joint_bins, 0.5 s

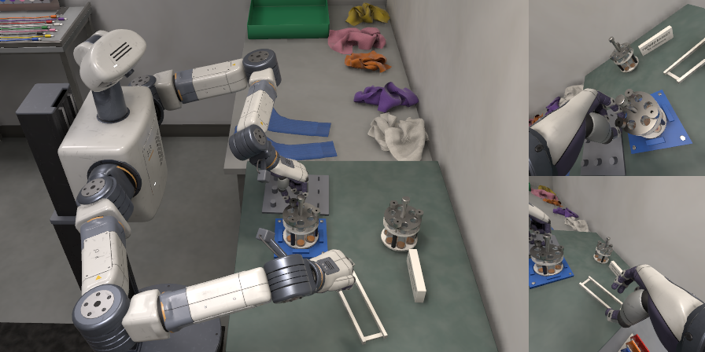R joints 107 76 -96 87 125 -62 -23, 559 -374 183, 0 31 -95, 82 54 18, 38, tips 14 20 125, 24 73 125, 6 73 125, -10 40 66, -22 39 60. L joints 101 8 -92 106 65 -99 107, 491 -58 113, 0 0 -100, -98 -21 0, 2, tips 6 -35 125, 25 -59 125, 7 -45 71, -10 -41 64, -22 -40 58. Torso joints 617. Camera 495 -1082 1069, -6 76 -65, 100 4 -4

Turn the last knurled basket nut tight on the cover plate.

128 128 128 128 128 128 128 102 128 128 128 128 128 128 128 128 128 128 128 128 128 128 128 128 128 128 128 128 128 128 18 124 139 129 130 117 130 128 128 128 128 128 128 128 128 128 128
